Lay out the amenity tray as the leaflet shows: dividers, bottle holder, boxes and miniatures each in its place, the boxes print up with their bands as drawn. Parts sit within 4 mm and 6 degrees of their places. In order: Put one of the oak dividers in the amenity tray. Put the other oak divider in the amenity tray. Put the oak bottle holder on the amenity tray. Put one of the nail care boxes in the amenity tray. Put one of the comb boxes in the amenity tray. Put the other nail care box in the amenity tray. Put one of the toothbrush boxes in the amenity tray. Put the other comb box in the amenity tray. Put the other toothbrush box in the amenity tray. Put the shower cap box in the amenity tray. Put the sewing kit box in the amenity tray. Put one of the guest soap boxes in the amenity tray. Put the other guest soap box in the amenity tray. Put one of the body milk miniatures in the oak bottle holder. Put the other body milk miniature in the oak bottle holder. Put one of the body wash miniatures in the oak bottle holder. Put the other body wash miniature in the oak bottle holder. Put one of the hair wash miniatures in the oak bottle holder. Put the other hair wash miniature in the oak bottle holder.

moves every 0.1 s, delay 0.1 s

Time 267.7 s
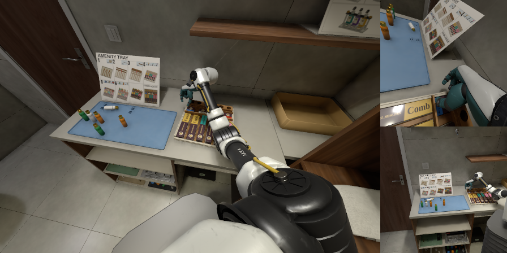C549 R491620404480597485440500580022t515521625i515572626m506543574r490540566l479539560e533603320 E468547

R455499501495529510500t501505499i501494499m500500499r500500499l500500499
R455499500496529510500t500503500i500499500m500500501r499500500
R455499500498529510500t500504499i500496499m500501500r500500499
R457499499499528510500t500499500i499501500m500500501r500500501
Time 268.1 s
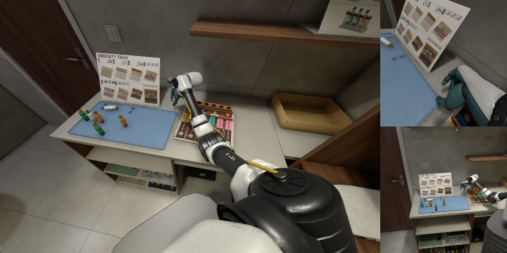C549 R472619405462592490476500597017t515524624i516569625m506543574r490540566l479539559e517606314 E468547

R462499499500525509500t500499500
R471498499500519507500
R481499500500513504500l500500501
R492498500
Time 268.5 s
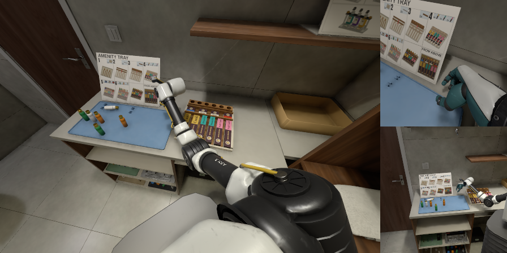C549 R458619406451587503507500600018t515523624i515569625m506543574r490540566l479539559e506607308 E468547

R497499499
hold
hold
R500498498 B503502504
